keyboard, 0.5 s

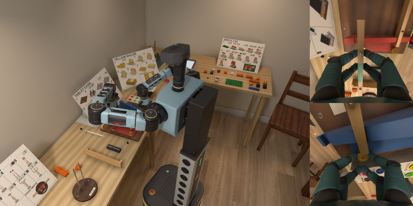R -48 1162 1354, 15 97 22, -83 0 56, 20, tips 18 -15 130, 19 22 131, -19 6 131, -19 -4 131. L -283 1050 1153, -3 100 2, 94 4 -34, 5, tips 20 9 130, 19 -12 131, -19 -12 130, -19 9 130. Base. Camera 1212, 1 64 77, 100 -1 0

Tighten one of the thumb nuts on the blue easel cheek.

R> a5 f1 w2 q21 x16 thumb 0 9 -6 index 0 -13 -13 middle 0 -11 -14 ring 0 11 -14 L> x5
